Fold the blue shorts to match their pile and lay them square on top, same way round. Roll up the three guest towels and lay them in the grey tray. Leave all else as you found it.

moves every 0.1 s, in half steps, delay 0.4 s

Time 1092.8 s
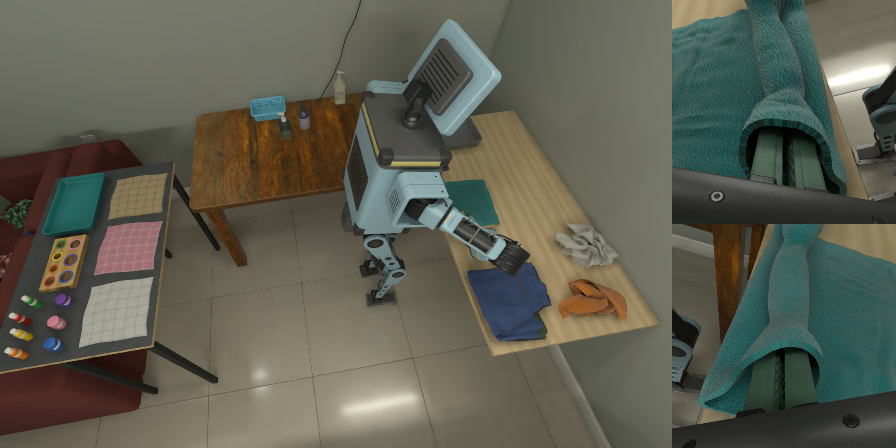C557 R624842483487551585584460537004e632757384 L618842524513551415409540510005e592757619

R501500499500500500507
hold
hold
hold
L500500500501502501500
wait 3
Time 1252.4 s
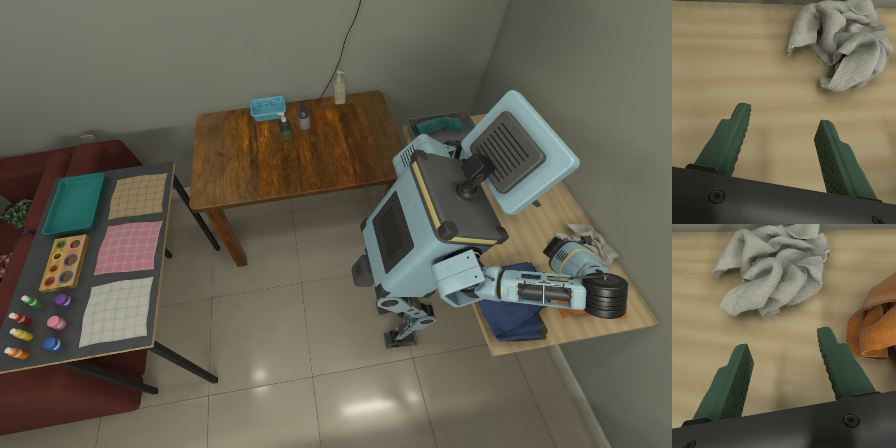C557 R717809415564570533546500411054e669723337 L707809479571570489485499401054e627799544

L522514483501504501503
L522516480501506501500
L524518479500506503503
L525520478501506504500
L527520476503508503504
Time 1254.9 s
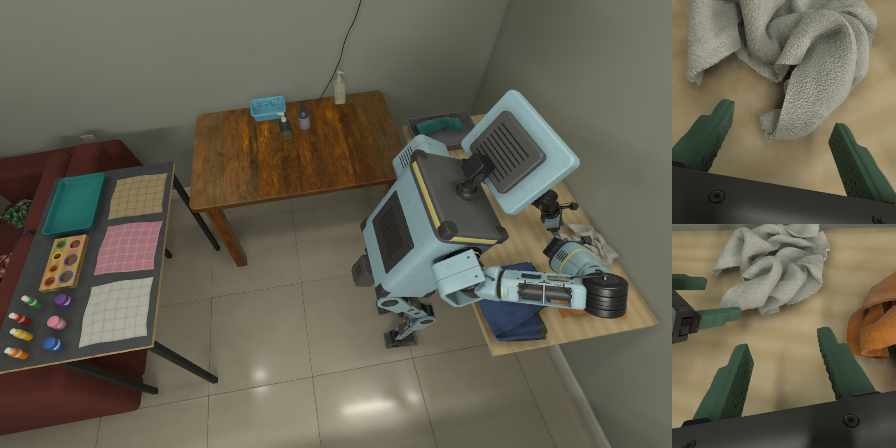C557 R717809415563570533546500411054e669723337 L736836453557578474457500410079e645800515

L500502500
L501508499
L503516497
L504520496
L506522495499500501500
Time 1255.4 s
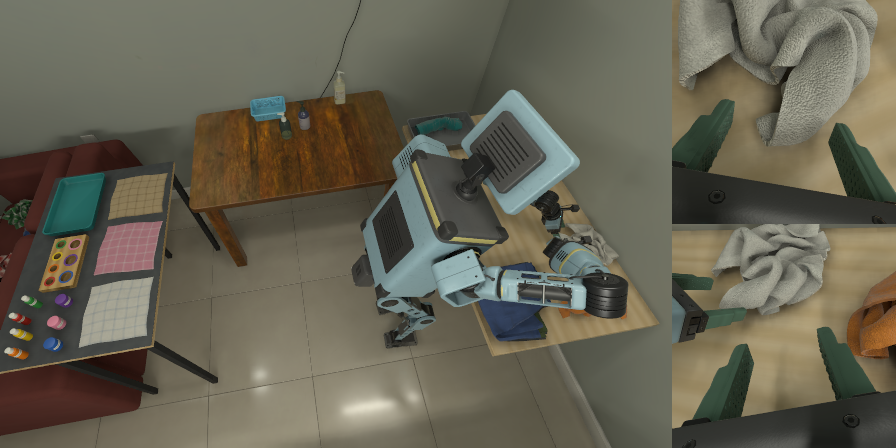C557 R717809415563570533546500411054e669723337 L737838452556579473456501410079e646800514

L505524493
L503524495
L504520496
L504518496
hold
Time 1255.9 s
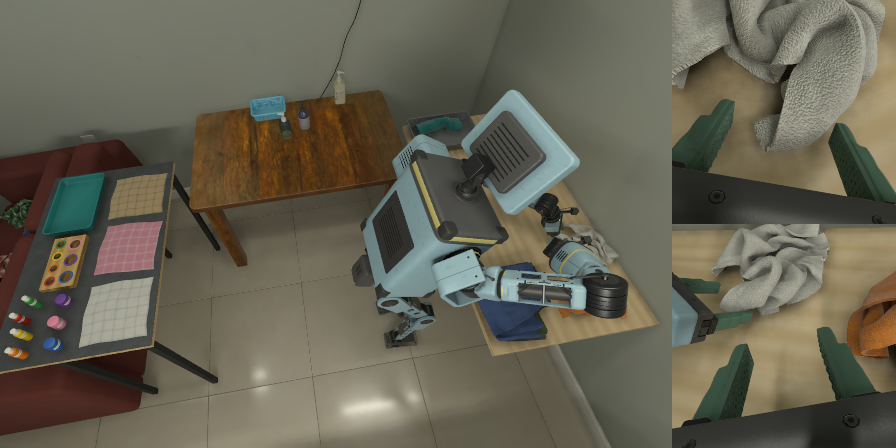C557 R717809415563570533546500411054e669723337 L738844451555579473456500410079e646802511

hold
L500500500
hold
L500500500500500500491
L500500500
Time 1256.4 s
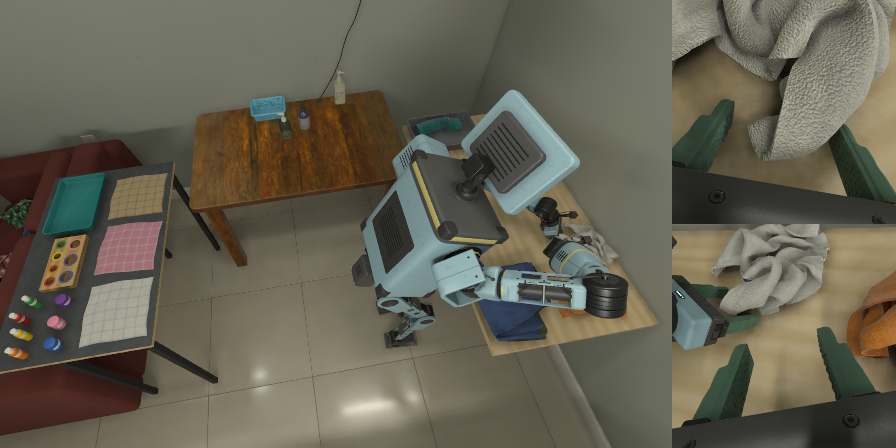C557 R717809415563570533546500411054e669723337 L739847450555579473456500410079e646803509

hold
hold
L500500500500500500489
hold
L500500500500500500490
hold
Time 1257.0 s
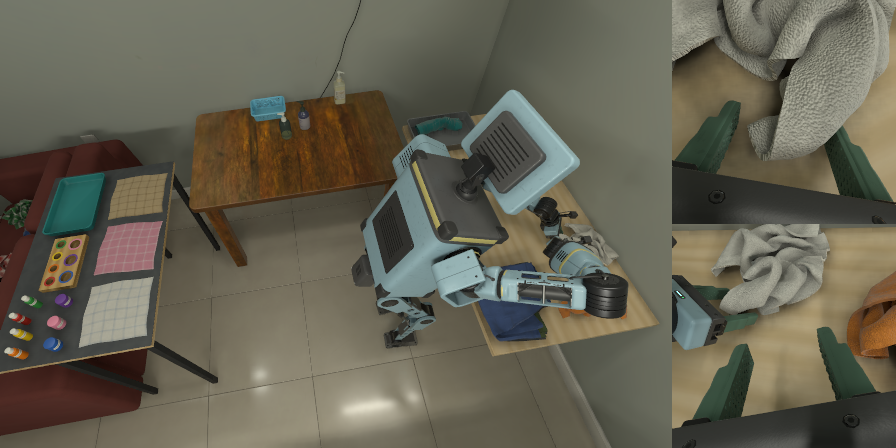C557 R717809415563570533546500411054e669723337 L739847450555579473456500410070e646803509

L500500500500500500490
hold
L500500500500500500497
hold
L500500500500500500490
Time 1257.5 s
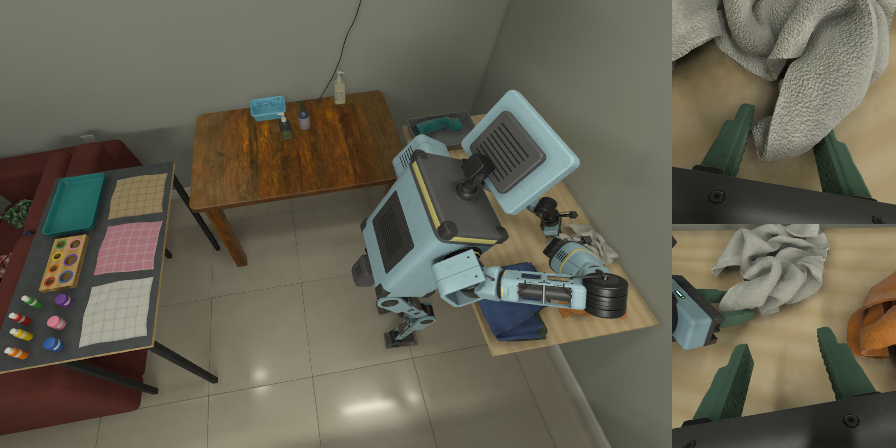C557 R717809415563570533546500411054e669723337 L739847450555579473456500410042e646803509

hold
hold
hold
L500500500500500500490
hold
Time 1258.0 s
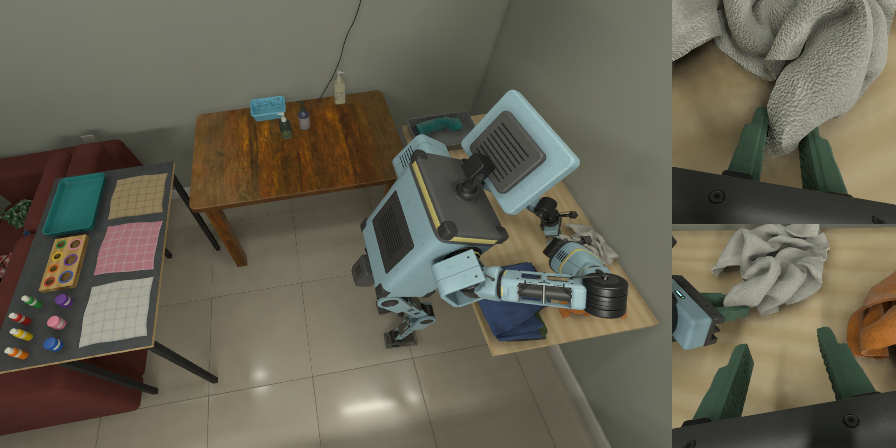C557 R717809415563570533546500411054e669723337 L739847450555579473456500410025e646803509

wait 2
L500500500500500500492
L500500500500500500492
L500500500500500500494
L500502500500500500494
L500502500500500500494
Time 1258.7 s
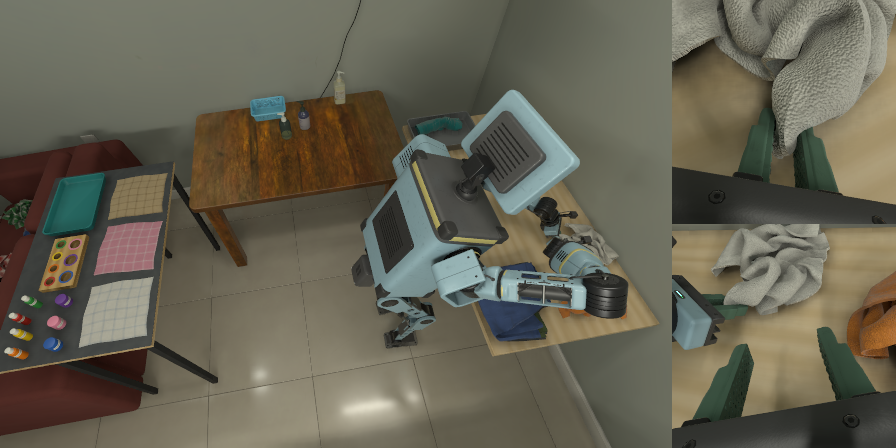C557 R717809415563570533546500411054e669723337 L739847450555579473456500410016e646803509

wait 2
L497488503
L494474505
L494468505
L493466507501502501500
L491464508
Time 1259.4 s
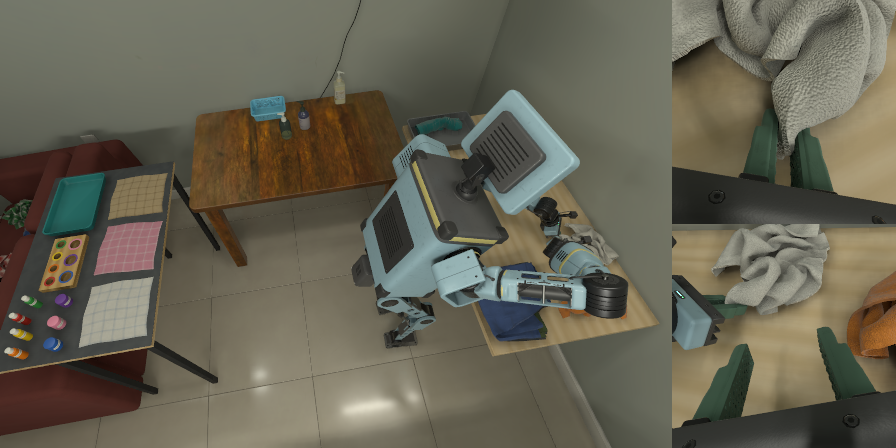C557 R717809415563570533546500411054e669723337 L739846450555579473456500410011e646803510

L491462508
L490462509
L490460509500502500500
L488458511
L487458512499502499500
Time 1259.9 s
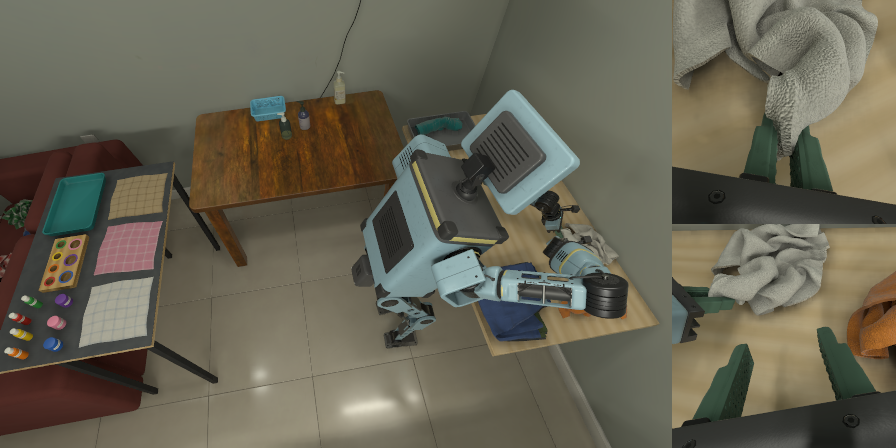C557 R717809415563570533546500411054e669723337 L737837452555579473455500411011e646800515

L485456513499504499500
L485456516499504499500
L484452515499504499500
L482452519499504499500
L482450519499504499500
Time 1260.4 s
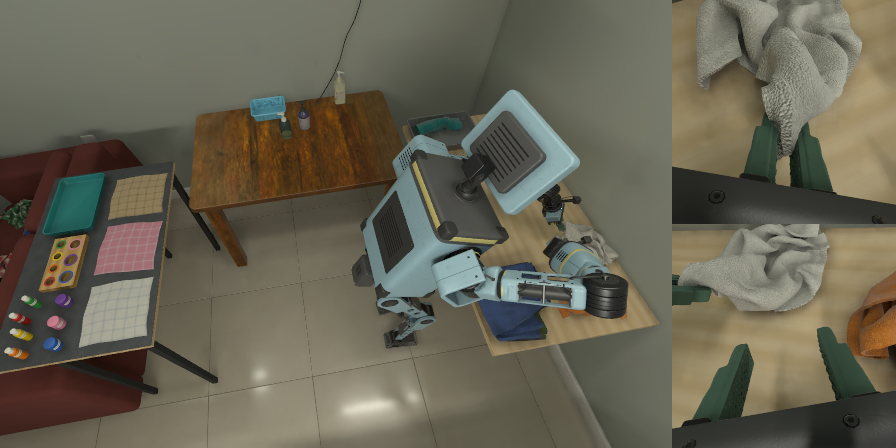C557 R717809415563570533546500411054e669723337 L733826455555579471454500411011e646797519

L480452520499504499500
L479450521500504497500
L477452523497504497500
L476454524497504497500
L476454524499504499500
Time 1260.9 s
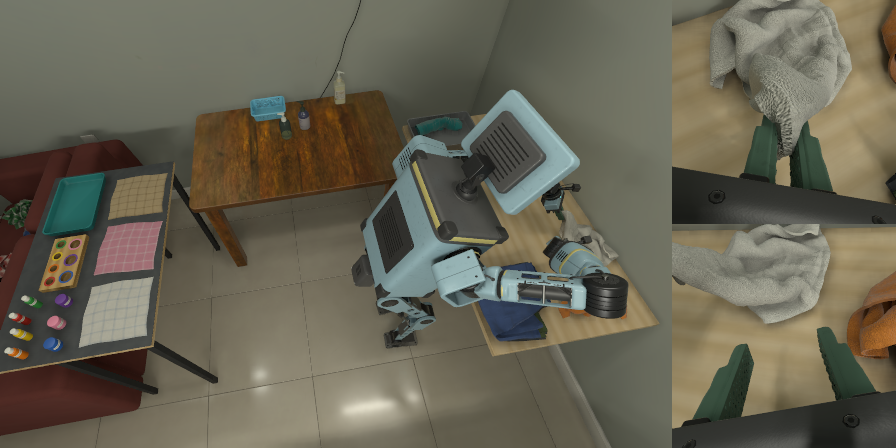C557 R717809415563570533546500411054e669723337 L728813460555577468450500413011e644793527

L476456524499504499500
L474458525499504499500
L474460525499506499500
L473462527499506499500
L471466528499506499500
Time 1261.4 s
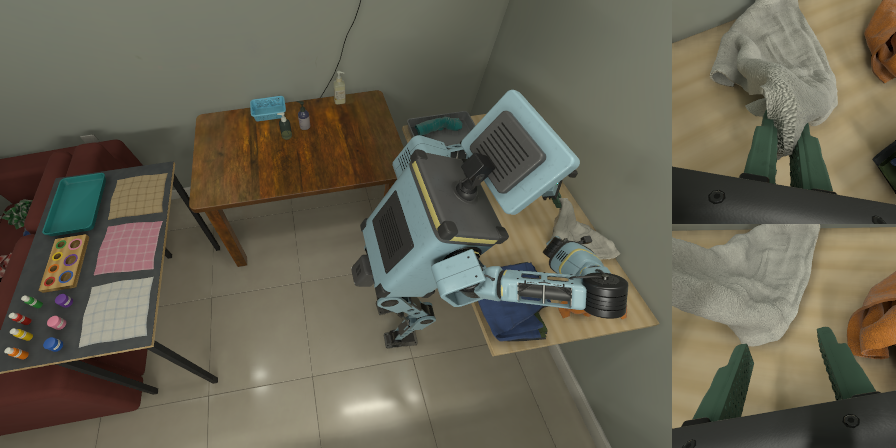C557 R717809415563570533546500411054e669723337 L722800466556575465447500415011e641789535

L471468528499506499500
L471468528499506499500
L471468528497508497500
L470470529
L470474529499506499500
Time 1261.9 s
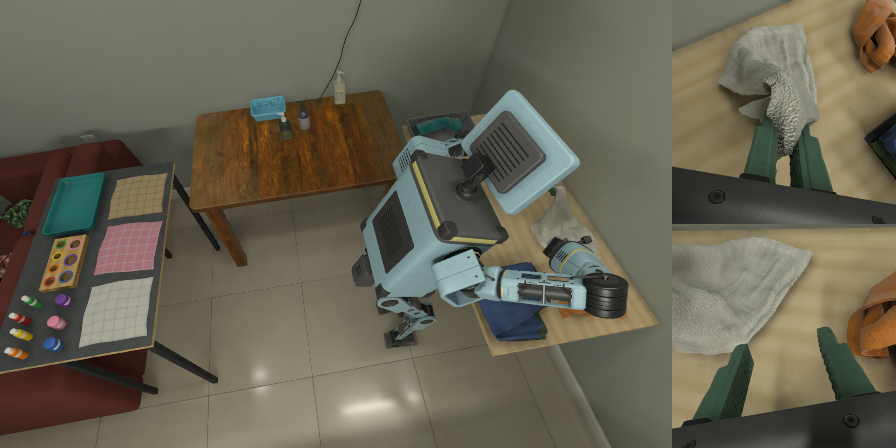C557 R717809415563570533546500411054e669723337 L714789474555574461443500418011e637785543

L470474529499506499500
L470476529499506499500
L471478528499506499500
L473480529499506499500
L473480527499506499500
